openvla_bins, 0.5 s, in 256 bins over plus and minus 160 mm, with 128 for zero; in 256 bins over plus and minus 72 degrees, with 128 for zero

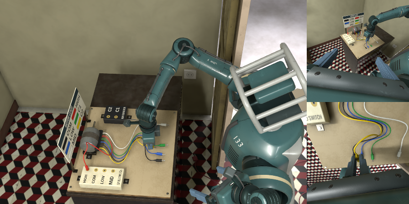R -13 178 1579, 6 66 75, -3 -75 66, 10. L 162 238 1142, -59 -8 81, 74 -46 49, 110. Base. Camera 1398, -5 -65 -75

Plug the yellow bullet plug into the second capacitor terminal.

90 67 164 125 99 150 0 128 128 128 128 128 128 255 128 128 128
